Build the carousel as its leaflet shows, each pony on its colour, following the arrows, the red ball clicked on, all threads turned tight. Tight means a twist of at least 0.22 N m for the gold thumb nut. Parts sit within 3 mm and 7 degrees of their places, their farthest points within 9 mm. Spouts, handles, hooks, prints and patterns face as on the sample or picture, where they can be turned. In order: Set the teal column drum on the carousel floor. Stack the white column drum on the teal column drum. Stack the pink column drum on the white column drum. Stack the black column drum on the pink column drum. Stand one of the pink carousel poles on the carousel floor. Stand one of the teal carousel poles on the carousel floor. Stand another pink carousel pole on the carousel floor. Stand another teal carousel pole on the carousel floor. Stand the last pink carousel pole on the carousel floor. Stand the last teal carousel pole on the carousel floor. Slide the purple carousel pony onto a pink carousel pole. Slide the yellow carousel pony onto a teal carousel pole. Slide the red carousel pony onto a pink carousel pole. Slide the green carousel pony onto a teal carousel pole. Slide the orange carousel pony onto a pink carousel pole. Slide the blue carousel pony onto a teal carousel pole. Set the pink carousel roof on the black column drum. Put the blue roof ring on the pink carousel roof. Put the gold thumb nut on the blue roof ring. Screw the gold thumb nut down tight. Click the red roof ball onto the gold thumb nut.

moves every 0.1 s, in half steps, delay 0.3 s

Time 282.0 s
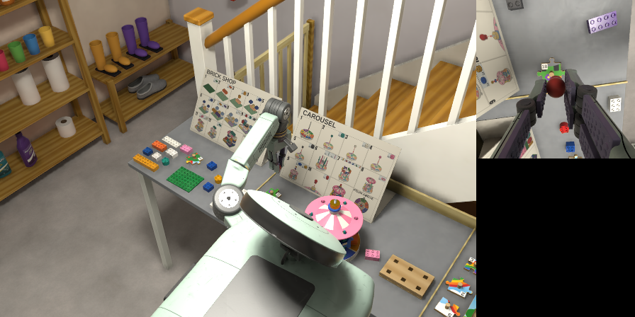C542 R517803580499600500424500435021e473770506

R569460419e503486493
R565460416e504494499
R565462416e507498505
R564464414e511494506
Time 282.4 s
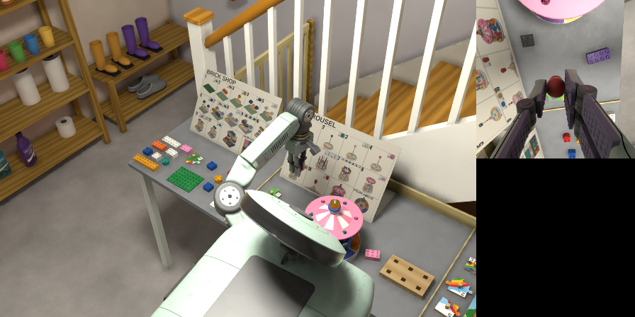C542 R533794564499600501424500435021e474765504

R564468414e516492507
R563476416e519486504
R556486423e518494509
R540500447e513504512
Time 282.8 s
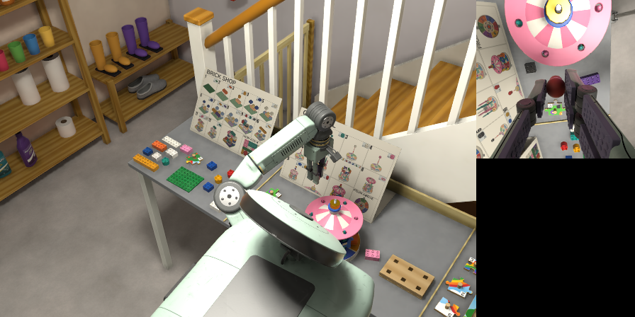C542 R548786544499600501424500435021e476763505

R521512471
R508510490
hold
hold
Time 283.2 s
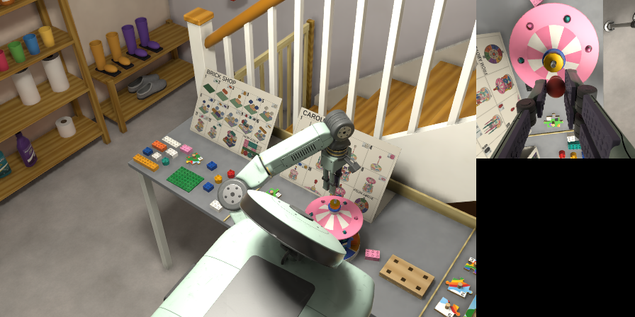C542 R555786534499600500424500435021e478763506

hold
hold
hold
R500500502
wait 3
